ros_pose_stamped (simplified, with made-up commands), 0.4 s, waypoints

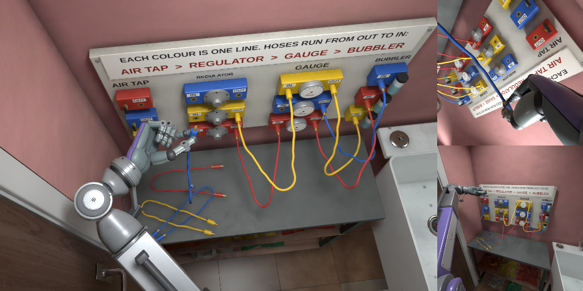R 664 107 555, 1 -99 10, 94 -2 -33, 0, tips 17 37 121, 16 61 122, 7 33 70, -8 29 64, -17 31 56. Base. Camera 327 128 1277, 38 -9 -92, -24 -97 0
pose: {position: {x: 0.6643, y: 0.1071, z: 0.5546}, orientation: {x: 0.384, y: 0.550, z: -0.603, w: 0.431}}
gripper: {position: 0.0000}
thumb: {thumb_x: 0.0165, thumb_y: 0.0374, thumb_z: 0.1214}
index: {index_x: 0.0165, index_y: 0.0607, index_z: 0.1220}
middle: {middle_x: 0.0067, middle_y: 0.0326, middle_z: 0.0698}
ring: {ring_x: -0.0075, ring_y: 0.0289, ring_z: 0.0640}
little: {little_x: -0.0167, little_y: 0.0312, little_z: 0.0560}
base: {forward: 0.0000, left: 0.0000, turn_left: 0.000}

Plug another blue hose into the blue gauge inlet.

pose: {position: {x: 0.6646, y: 0.1073, z: 0.5546}, orientation: {x: 0.384, y: 0.550, z: -0.603, w: 0.431}}
thumb: {thumb_x: 0.0186, thumb_y: 0.0633, thumb_z: 0.1084}
index: {index_x: 0.0209, index_y: 0.0334, index_z: 0.1111}
middle: {middle_x: 0.0067, middle_y: 0.0323, middle_z: 0.0700}
ring: {ring_x: -0.0077, ring_y: 0.0291, ring_z: 0.0628}
little: {little_x: -0.0161, little_y: 0.0309, little_z: 0.0576}
base: {forward: 0.0002, left: 0.0000, turn_left: 0.000}
